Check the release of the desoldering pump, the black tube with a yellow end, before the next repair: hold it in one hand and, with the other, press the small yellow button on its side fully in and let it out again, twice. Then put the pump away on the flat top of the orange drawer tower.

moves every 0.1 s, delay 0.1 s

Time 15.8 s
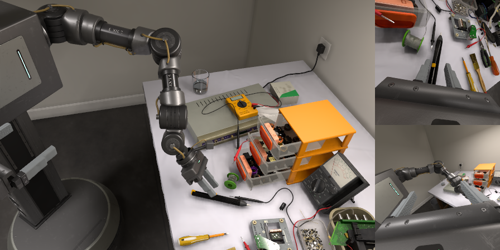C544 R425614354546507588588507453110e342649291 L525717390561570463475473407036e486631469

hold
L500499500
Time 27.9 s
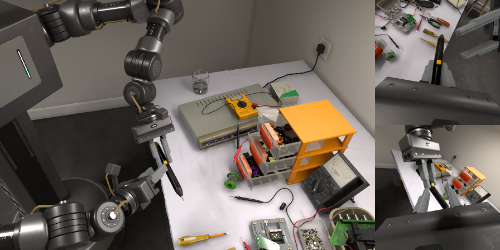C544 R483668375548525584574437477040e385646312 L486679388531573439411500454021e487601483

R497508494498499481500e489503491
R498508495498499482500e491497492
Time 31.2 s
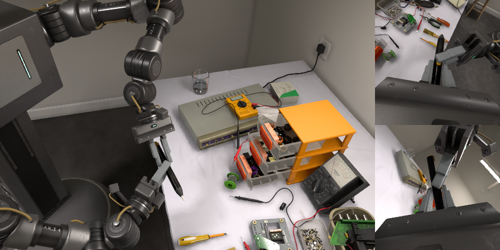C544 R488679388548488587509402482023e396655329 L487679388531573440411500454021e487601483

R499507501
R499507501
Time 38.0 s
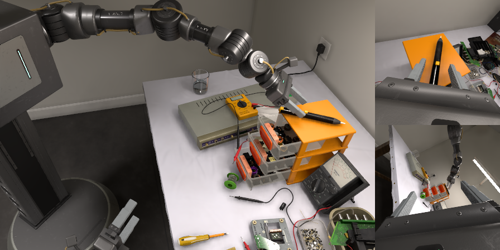C544 R468682353548489587509402482110e377657310 L594662431577557471465500406064e488611483

L469467512500500500531
L472472511
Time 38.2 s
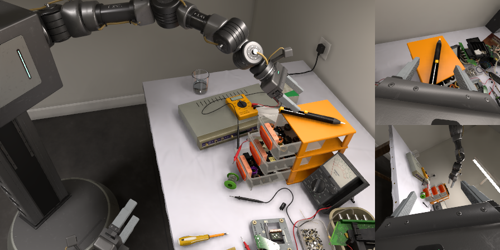C544 R468682353548489587509402482110e377657310 L589655433577557472465500406093e488604492

L478478508
L485485505
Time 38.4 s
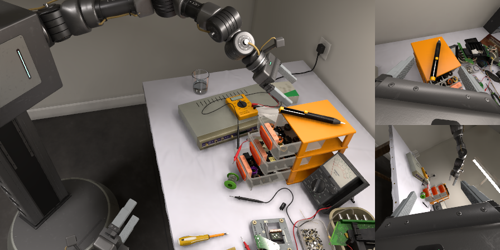C544 R468682353548489587509402482110e377657311 L583649435577557472465500406110e486600499

L491490503
hold
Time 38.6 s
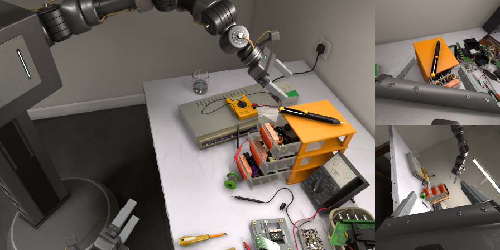C544 R468682353548489587509402482110e377657310 L579645436577557471465500406110e485598503

hold
hold
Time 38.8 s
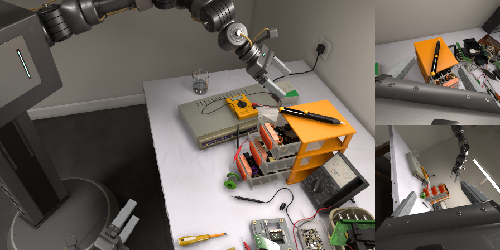C544 R468682353548489587509402482110e377657310 L578644437577557471465500406110e485597504

hold
hold
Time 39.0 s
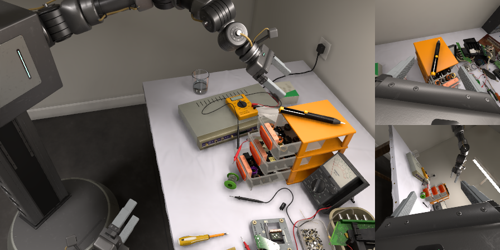C544 R468682353548489587509402482110e377657310 L578644437577557471465500406110e485597504

hold
hold
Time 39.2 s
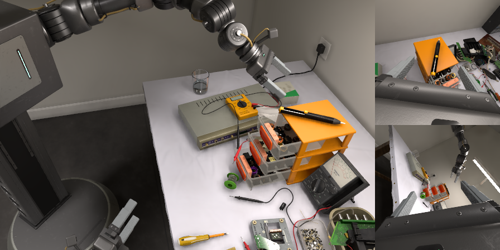C544 R468682353548489587509402482110e377657310 L578644437577557471465500406110e485597504

hold
hold
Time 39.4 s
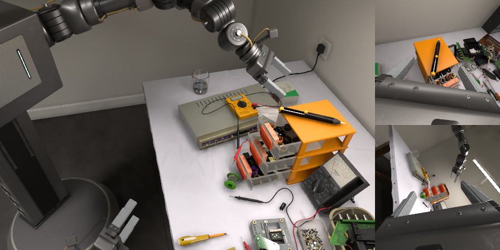C544 R468682353548489587509402482110e377657310 L578644437577557471465500406110e485597504

hold
hold
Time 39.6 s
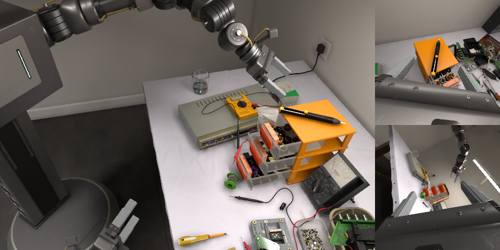C544 R468682353548489587509402482110e377657310 L578644437577557471465500406110e485597504

done
